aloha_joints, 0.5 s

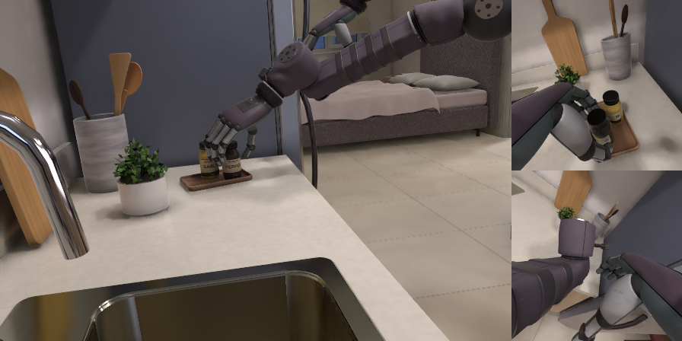R joints -27 21 -17 112 -55 22 54, 645 -164 215, 0 0 -100, 100 0 0, 114, tips 15 -24 137, 21 109 141, 4 109 141, -13 110 136, -28 111 118. L joints -32 88 -30 37 -34 32 95, 882 -73 59, 29 -24 -92, -82 -56 -12, 58, tips 15 -5 140, 21 -78 141, 4 -78 141, -12 -79 136, -27 -81 121. Torso joints 540. Camera 713 898 288, 11 -96 -27, -99 -10 -8
[-0.553, 1.535, -0.528, 0.648, -0.600, 0.561, 1.665, 0.51, 0.015, -0.005, 0.140, 0.021, -0.078, 0.141, 0.004, -0.078, 0.141, -0.012, -0.079, 0.136, -0.027, -0.081, 0.121, -0.468, 0.364, -0.290, 1.963, -0.960, 0.386, 0.936, 1.00, 0.015, -0.024, 0.137, 0.021, 0.109, 0.141, 0.004, 0.109, 0.141, -0.013, 0.110, 0.136, -0.028, 0.111, 0.118, 0.540]

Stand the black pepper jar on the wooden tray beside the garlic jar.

[-0.504, 1.437, -0.314, 0.740, -0.916, 0.589, 1.785, 0.52, 0.015, -0.005, 0.140, 0.021, -0.078, 0.141, 0.004, -0.078, 0.141, -0.012, -0.079, 0.136, -0.027, -0.081, 0.121, -0.469, 0.364, -0.290, 1.963, -0.961, 0.385, 0.937, 1.00, 0.015, -0.024, 0.137, 0.021, 0.109, 0.141, 0.004, 0.109, 0.141, -0.013, 0.110, 0.136, -0.028, 0.111, 0.118, 0.540]
